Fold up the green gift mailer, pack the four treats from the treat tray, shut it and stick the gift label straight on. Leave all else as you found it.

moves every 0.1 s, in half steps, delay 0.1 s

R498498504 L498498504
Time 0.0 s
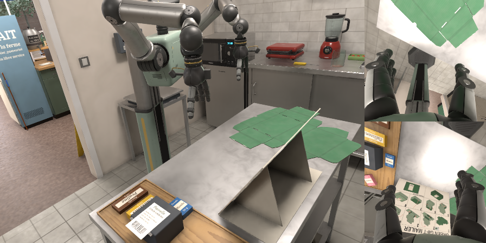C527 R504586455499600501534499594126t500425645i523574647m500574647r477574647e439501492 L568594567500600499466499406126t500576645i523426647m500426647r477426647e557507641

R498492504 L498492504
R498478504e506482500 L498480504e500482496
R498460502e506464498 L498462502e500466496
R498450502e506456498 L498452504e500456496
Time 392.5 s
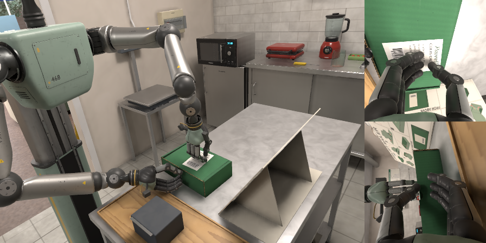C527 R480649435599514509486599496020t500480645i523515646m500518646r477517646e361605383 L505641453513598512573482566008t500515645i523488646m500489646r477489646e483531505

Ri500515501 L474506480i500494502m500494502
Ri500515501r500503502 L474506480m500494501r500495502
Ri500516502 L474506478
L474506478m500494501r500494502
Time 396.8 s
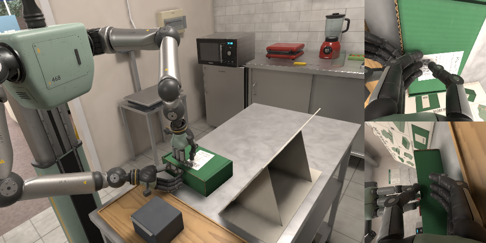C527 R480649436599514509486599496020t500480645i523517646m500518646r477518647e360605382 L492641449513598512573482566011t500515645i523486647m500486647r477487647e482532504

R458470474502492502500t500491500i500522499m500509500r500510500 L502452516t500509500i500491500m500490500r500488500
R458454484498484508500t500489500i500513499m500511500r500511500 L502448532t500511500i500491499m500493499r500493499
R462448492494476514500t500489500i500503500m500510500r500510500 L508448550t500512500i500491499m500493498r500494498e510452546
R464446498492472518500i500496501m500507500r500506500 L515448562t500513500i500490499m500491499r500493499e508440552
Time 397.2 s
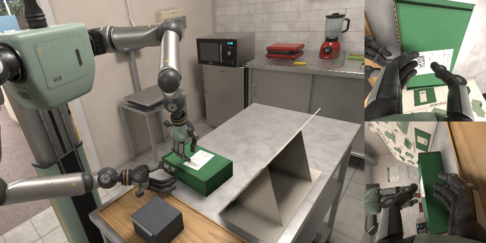C527 R473644431597518515483598496035t500473645i523537646m500526647r477527647e355599373 L493633452513598512573482566029t500522645i523477647m500476648r477474648e484527509

R466446500492470520500 L517452566r500494499e507446560
R466446498490470520500 L517452568e505458564
R466446498490470520500i500498500 L517452566e503468568
R466446500490470522500 L515450564e499466564
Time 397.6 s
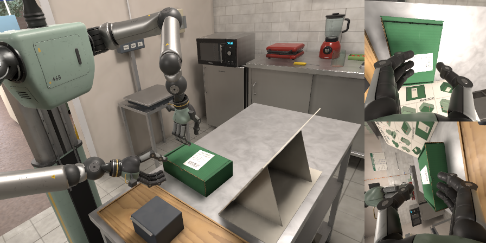C527 R464631431587535535470594483050t500466645i523534647m500533647r477532647e351579353 L497620468513598511573483566049t500534645i523468647m500467647r477467647e485514526

R466446500490470522500 L515450568e490450558
R466446500492470522500 L515450566e486450556
R466446498492468522500 L517450566e487462560
R468450498490470520500 L515454562
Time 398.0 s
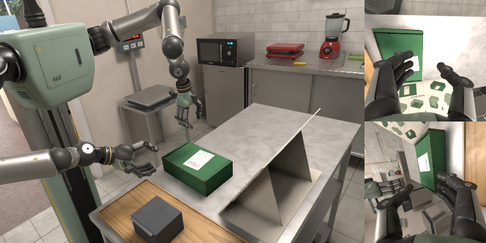C527 R458622431574548547461588471050t500465645i523533647m500533647r477533647e351566346 L500611480513598511573483566050t500535645i523467647m500467647r477467646e483506536

R480470500494482514500 L508472538
L500492514
R498496500
R498498498 L498498498
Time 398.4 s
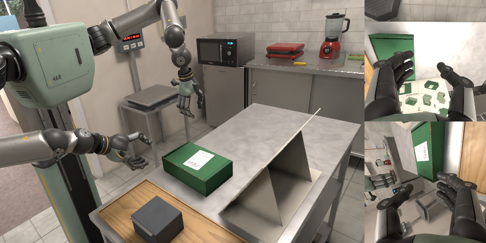C527 R453615431562557554457582462050t500465645i523533647m500533647r477533647e353558343 L502605488513599511574483566050t500535645i523467647m500467647r477467646e481503545

hold
hold
R498498504 L498498504
R498498506
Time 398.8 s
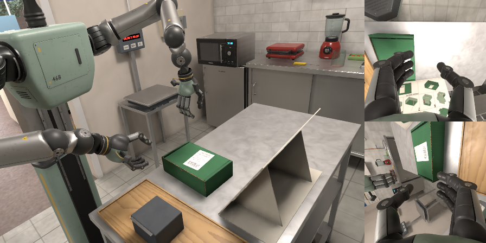C527 R453615431561557554457582462050t500465645i523533647m500533647r477533647e353558343 L502605488513598512573483566050t500535645i523467647m500467647r477467646e481502545

hold
R498500502
hold
hold
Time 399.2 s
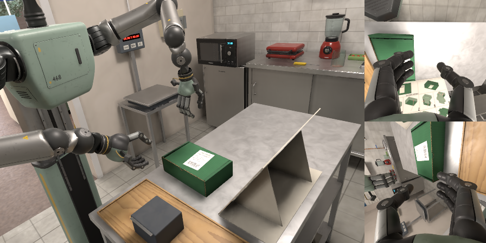C527 R453615431561557554457582462050t500465645i523533647m500533647r477533647e353558343 L502605488513598512573483566050t500535645i523467647m500467647r477467646e481502545

hold
hold
hold
hold
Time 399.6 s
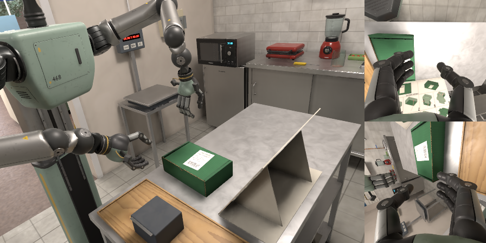C527 R453615431561557554457582462050t500465645i523533647m500533647r477533647e353558343 L502605488513598512573483566050t500535645i523467647m500467647r477467646e481502545

hold
hold
hold
hold
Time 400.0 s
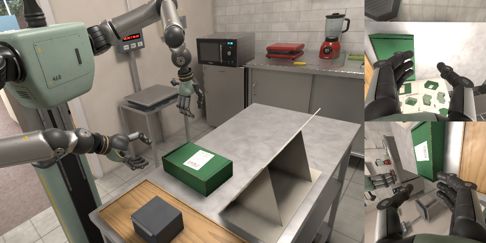C527 R453615431561557554457582462050t500465645i523533647m500533647r477533647e353558343 L502605488513598512573483566050t500535645i523467647m500467647r477467646e481502545

done
